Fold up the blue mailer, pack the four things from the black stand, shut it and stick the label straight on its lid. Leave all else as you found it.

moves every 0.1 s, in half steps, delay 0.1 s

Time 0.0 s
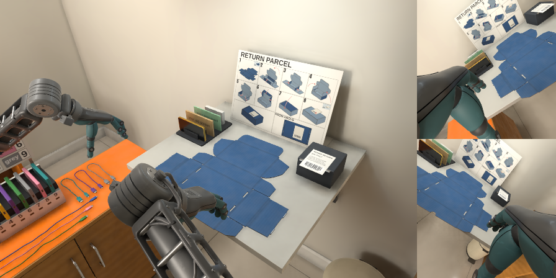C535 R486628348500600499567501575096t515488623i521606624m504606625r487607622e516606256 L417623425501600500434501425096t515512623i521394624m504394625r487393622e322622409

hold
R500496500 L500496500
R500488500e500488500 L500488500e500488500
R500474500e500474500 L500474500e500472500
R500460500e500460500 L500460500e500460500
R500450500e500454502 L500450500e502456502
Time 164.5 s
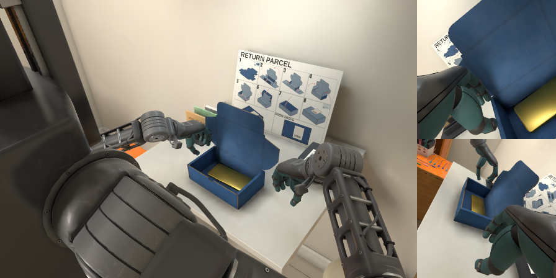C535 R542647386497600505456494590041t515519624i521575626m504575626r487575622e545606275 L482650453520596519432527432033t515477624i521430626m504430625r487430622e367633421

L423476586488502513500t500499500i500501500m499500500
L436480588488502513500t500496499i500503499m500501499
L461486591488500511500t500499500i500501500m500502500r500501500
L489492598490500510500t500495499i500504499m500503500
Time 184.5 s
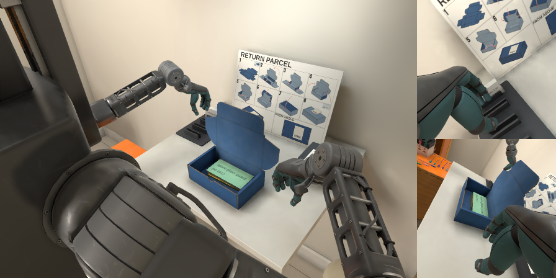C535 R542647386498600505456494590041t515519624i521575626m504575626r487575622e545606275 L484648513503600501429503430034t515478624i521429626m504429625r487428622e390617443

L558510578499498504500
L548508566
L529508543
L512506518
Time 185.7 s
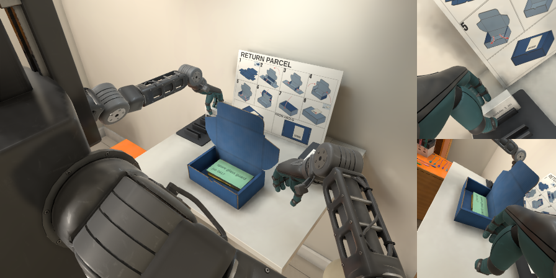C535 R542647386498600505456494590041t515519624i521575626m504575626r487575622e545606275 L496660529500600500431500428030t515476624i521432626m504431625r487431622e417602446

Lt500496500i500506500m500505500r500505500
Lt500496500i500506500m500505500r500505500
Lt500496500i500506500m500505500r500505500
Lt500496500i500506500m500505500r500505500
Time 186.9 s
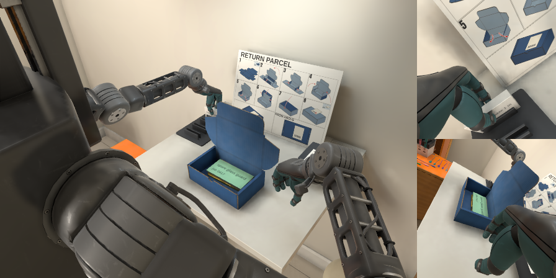C535 R542647386498600505456494590041t515519624i521575626m504575626r487575622e545606275 L496661529500600500431500428011t515470624i521443626m504443624r487445623e418602446

Lt502477492
L500498498i499515494
L500474500r501506497
L500448500
L498430498
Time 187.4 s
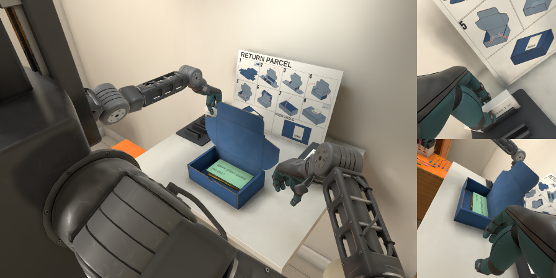C535 R542647386498600505456494590041t515519624i521575626m504575626r487575622e545606275 L496659529500600500431500428011t515469625i522444626m504443625r487445623e417602446

L490434492
L476450472502500498500r501504498
L460468451505502495500e410552497
L442482432507502493500e386560490
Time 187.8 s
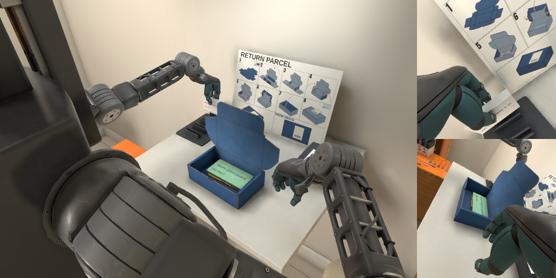C535 R543647386498600505456494590041t515519624i521575626m504575626r487575622e545606275 L494646527501600501431501428011t516469625i522444626m504444624r487446622e410605448

L433484417507502493500
L425482409508502490500
L422482405508504490500
L420482404508504490500
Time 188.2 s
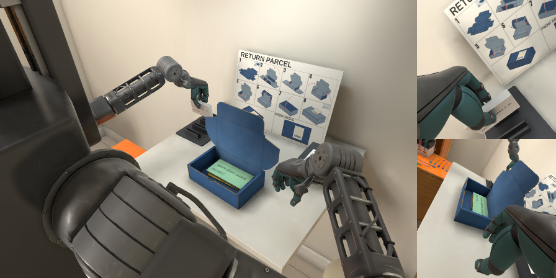C535 R542647386497600505456494590041t515519624i521575626m504575626r487575622e545606275 L481642511507600507430510429011t516469625i522444626m504444624r487446622e386616444

L420482404508504490500
L426482403508504490500
L438486404508502490500t500478492r500503499
L461488408508502490500
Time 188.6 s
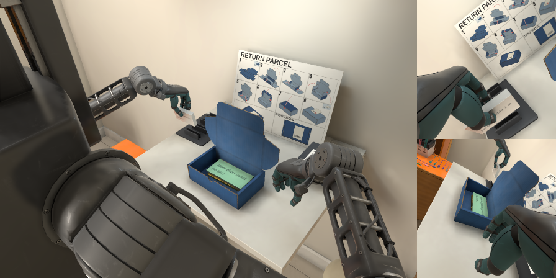C535 R542647386497600505456494590041t515519624i521575626m504575626r487575622e545606275 L466638491514598514430520432011t516469625i522444626m504444624r488446622e360619435

L492490410508502490500
L528494413508502490500
L560498413506500491500r501504498
L581502415507500493500
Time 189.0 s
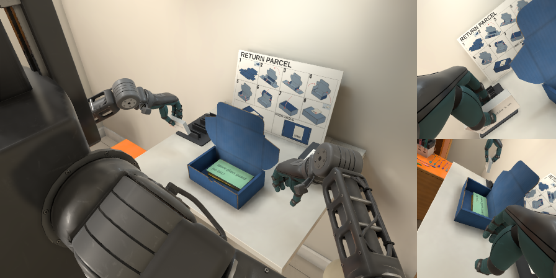C535 R542647386497600505456494590041t515519624i521575626m504575626r487575622e545606275 L463636473521596520430529434011t516469624i522444626m504444624r487446622e351622426

L592502417507500493500
L592502419509502492500
L592502417508502490500
L585502422506500491500
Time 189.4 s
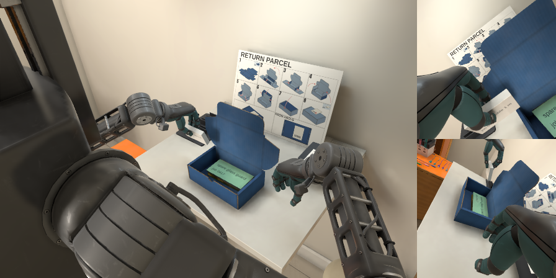C535 R542647386498600505456494590041t515519624i521575626m504575626r487575622e545606275 L481637456526593525432536436011t516469624i522444626m504444624r487446622e366633420

L571502435505500493500
L548502456
L522502479504500497500
L505500495i498516493m501503499
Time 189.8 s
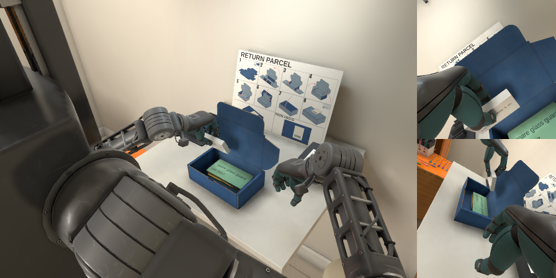C535 R543647386498600505456494590041t515519624i521575626m504575626r487575622e545606275 L495637443530591528434542437011t516469624i522444626m504444624r487446622e380639413

hold
hold
hold
L521504482e520502498
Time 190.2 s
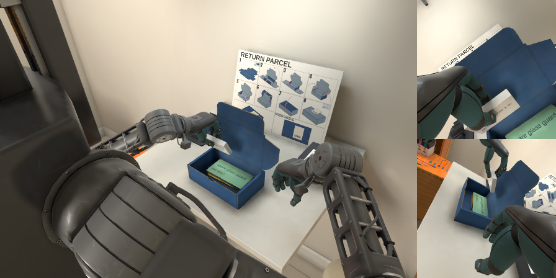C535 R542647386498600505456494590041t515519624i521575626m504575626r487575622e545606275 L496637442531590529434543438011t516469624i521444626m505444625r487446622e381639412

L540510464
L551524457505500493500
L542544467512500487500
L525562483520500480500
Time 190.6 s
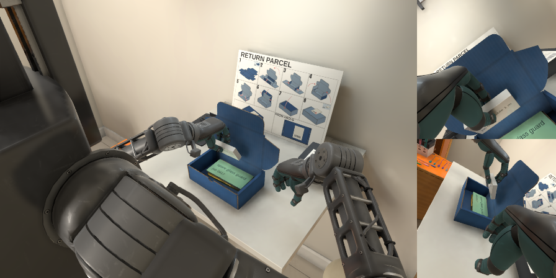C535 R543647386498600505456494590041t515519624i521575626m504575626r487575622e545606275 L504640436534589531436546439011t516469624i521444626m505444625r487446622e386641409

L512570498524500477500
L504562501518502480500
L504546501511502486500
L503536504508500490500e490502490
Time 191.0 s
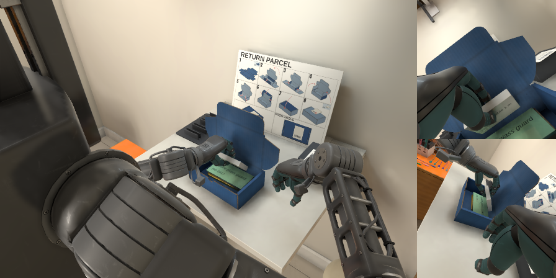C535 R542647386498600505456494590041t515519624i521575626m504575626r487575622e545606275 L507652435545578543443562446011t516469624i521444626m505444625r487446622e381643402

L503532504507500493500t499480493i498515494m500502499
L500522502t499483495i499513495m500501500r501503499
L500508500500498500500t499488497i499509497r500502499
L500500500496496503500t500496499i501503499m500501500r500501500
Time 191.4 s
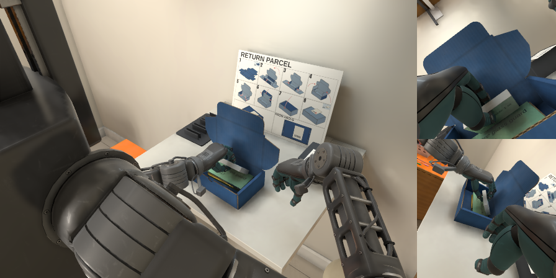C535 R542647386498600505456494590041t515519624i521575626m504575626r487575622e545606275 L508658436549575545446566449011t515470625i521444626m505444625r488446622e379643400

L500500500496496503500t501501500i500499500m500499500r500499500
L498500500496498503500t501502500i500497500m500497500r500497500
L498500498497498505500t501499500i500499500m500499500r500499500
L498498498497496505500t500501500i500498500m500498500r500498500
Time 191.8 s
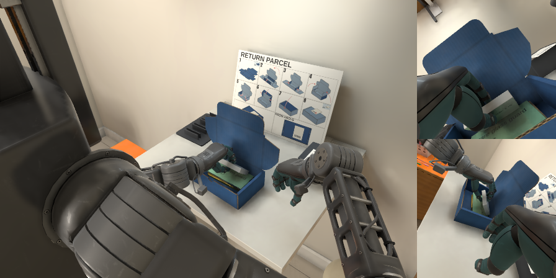C535 R542647386498600505456494590041t515519624i521575626m504575626r487575622e545606275 L507658436546577545445564446016t516472625i521442626m505442625r487444622e380643400

L500498498496496503500t500504500i500492500m500494500r500492500
L500500498496498503500t499509499i500488499m500489500r500488499
L500500500496498503500t499503499i500493499m500494500r500491500
L502502502495498505500t500506500i500492500m500491501r500490500
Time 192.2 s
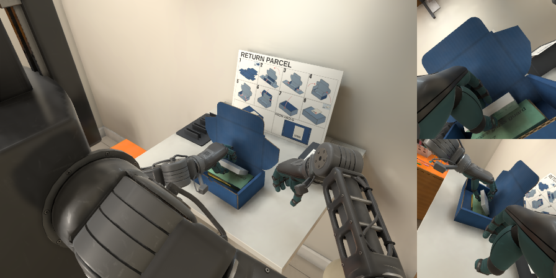C535 R542647386498600505456494590041t515519624i521575626m504575626r487575622e545606275 L507658436543579544445561444029t515478625i521433625m505434625r487435621e381644399

L502504502495498505500t500504500i500494500m499493500r500493500
L505510503495500505500t500506500i500493500m499492500r500492500
L503514504495500505500
L498514498495500505500t500504500i500496500m500496500r500496500
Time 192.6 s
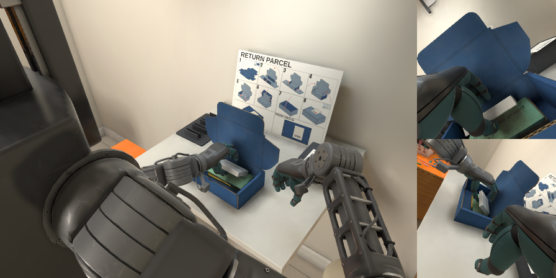C535 R542647386498600505456494590041t515519624i521575626m504575626r487575622e545606275 L507659436540582541443557441043t515483624i521426625m504426625r487425622e383644399

L490510492t500503500i500497500m500497500r500497500
L485506487498500502500
R496500503500498500500 L485500485
R479498518498490498500 L489484486
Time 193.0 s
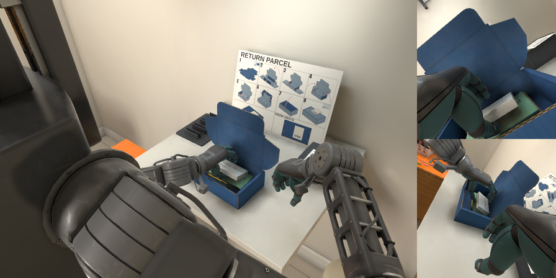C535 R542647386498600505456494590041t515519624i521575626m504575626r487575622e545606275 L505661434538584540442555440048t515485624i521422625m504422625r487422622e382644399

R459496539498480498500 L495464493498500502500t500498500r500501500
R436494559495472497500 L498438500494498509500t500493500i500503500m500501500e520498517
R426492570495466497500 L501416506487498517500t500495500i500504500m500504500r500504500e543496524
R432494566495468497500 L505394503482498524500t500494500m500502500r500503500e569486552
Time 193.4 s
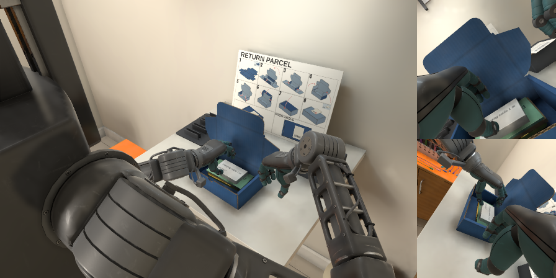C535 R533646395498600502443497582042t515519624i521575626m504575626r487575622e545610285 L504652433534586538441551438044t515482624i521423625m504423625r487422622e382644399

R445504552495474497500 L505380503479498529500i500504500m500504500r500505500e591470580
R467522531498484498500 L506372501478498531500t500496500i500502500m500501500r500503500e607444609
R484534513 L507372503478500531500t501490498i500506499m500503499r500504500e613420618
R496528501500498500500 L512378510481498528500t500498500i500501500m500501500e608402613
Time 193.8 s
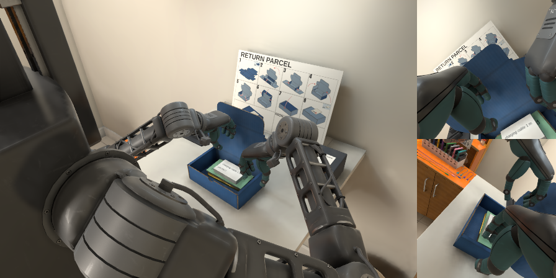C535 R523648404500600500430500572042t515519624i521575626m504575626r487575622e544613301 L504629433516596525434529431036t515478624i521428625m504426625r487427622e399638414

L520390520484498523500t500493499i500504500m500503500r500503500e595392598
L539408541489498516500t499502501i500499501m500499501e572390586
L554430559t500494499i500504500m500502500r500501500e551396572
L555464561t500503501i500501500m500503500e529428545
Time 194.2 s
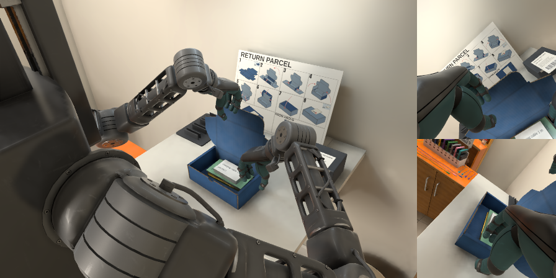C535 R523651404500600500430500571042t515519624i521575626m504575626r487575622e543614301 L510608438502599515431513428029t515473624i521430625m504428625r487431622e418617434

L544492546i500501500m500503500
L525506526i500499500
hold
hold
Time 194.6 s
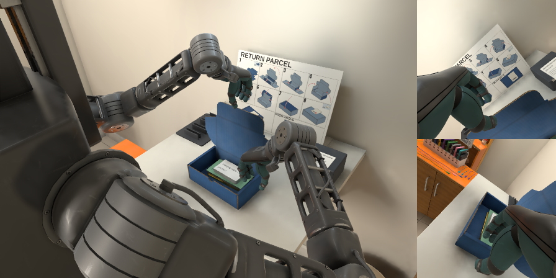C535 R523651404500600500430500571042t515519624i521575626m504575626r487575622e543614301 L517605446502599515431512428028t515475625i521432625m504431625r487431622e423607440

hold
R500518500 L500514500t500499500i500501500m500501500r500501500
R500536498 L500528498t500498500i499500500r500502500
R500538498 L498538498t500494499i500503500m500502500
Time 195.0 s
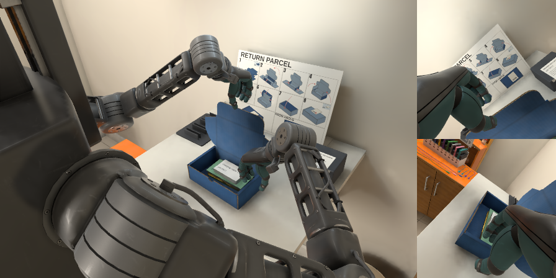C535 R523653404500600500430500571042t515519624i521575626m504575626r487575622e543615301 L517607446502599515431512428028t515474625i521432625m504431625r487431622e422608440

R500528498 L498538498498500500500t500498500m500503500r500502500
R502514500 L500536498t500495499m500502500
R502512500 L500530498t500497500i500504500m500504500r500505500
Rm499502501 L500518498i500505500m500505500r500505500
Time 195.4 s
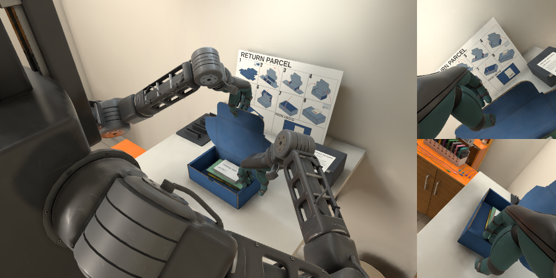C535 R523657404499600501430499571041t515519624i521575626m505574624r487575622e542616300 L517615446502599514431512428021t515470624i521434625m504434625r487433622e420611439

Lt500498500i500505500m500505500r500505500
Rm499503502 Lt500497500i500505500m500505500r500505500
Li500505500m500505500r500505500
Rm499504502 Lt499497500i500505500m500505500r500505500
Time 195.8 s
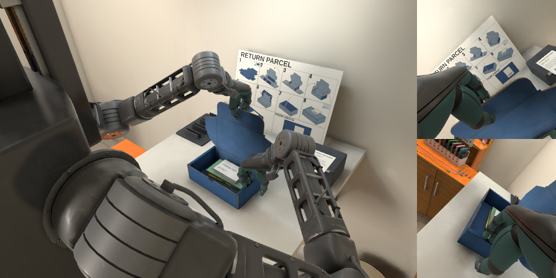C535 R523657404499600501430499571041t515519624i521575625m504573624r487575622e542616300 L517616446502599514431512428011t516467624i521441625m504440625r487440622e419612438

Lt499497500i500505500m500505500r500505500
Lt500497500i500505500m500505500r500505500
Rm499505503 Lt500496500i500505500m500505500r500505500
Lt500496501m500504500
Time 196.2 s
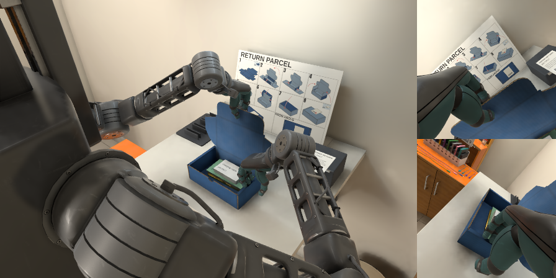C535 R523657404499600501430499571041t515519624i521575625m504573624r487575622e542616300 L517616446502599514431512428002t515463624i521446626m504446626r487446622e419612438

Rm499506503 Lt501494498i500504498m500502499
Lt502481492i499511495m501505497r501504498
L498502500t504469484i498517491m501508495r501506497
Rm499507503 Lt504467483i498518491m501509495
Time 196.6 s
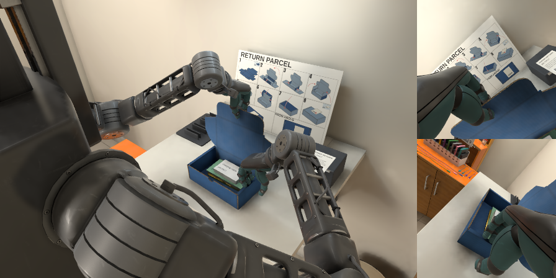C535 R523657404499600501430499571041t515519624i521575626m504574625r487575622e542616300 L517616446502599514431511428000t515462624i521449625m504448625r487448622e419612438

Ri500500499 Li497519491m500510495
hold
Rm498508503 Li498519491
hold
Ri500500501
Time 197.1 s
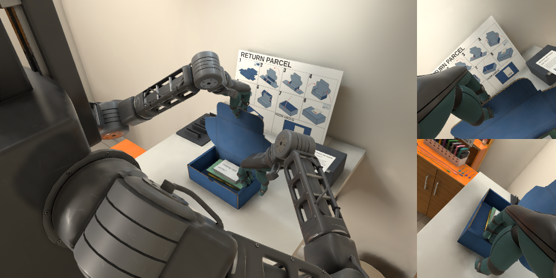C535 R523657404499600501430499571041t515519624i521575625m504574625r487575622e542616300 L517616446502599514431512428000t515461624i521449625m503449625r487448622e419612438

hold
L498500502504498499500
Rm499508503 L496500499514498487500
R502512498 L493502493528500474500
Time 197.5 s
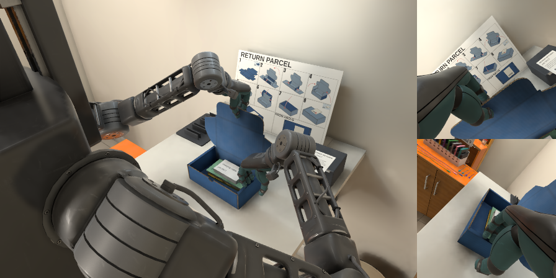C535 R523656404499600501430499571042t515519624i521576626m504575625r487575622e542616300 L517616446503599516432513428000t514461624i520449625m503449625r487448622e419612438

Rm499507503 L490504490540500464500
L487506488544498457500
L485508487548498454500e431528499
Rm499506503 L483514485548500454500m502510494r502508496e434526497
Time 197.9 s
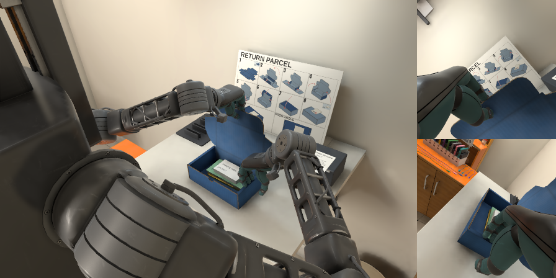C535 R523656404499600501430499571043t515519624i521576626m504576625r487575622e542616300 L516616445528587541440549437000t514461624i520449625m503448625r487447622e408618438

Ri500498499 L483520485550500453500e439526490
L482530483548500454500e448528484
Rm500506503 L482540483546500456500e462524481
L485552485543500459500e475522478
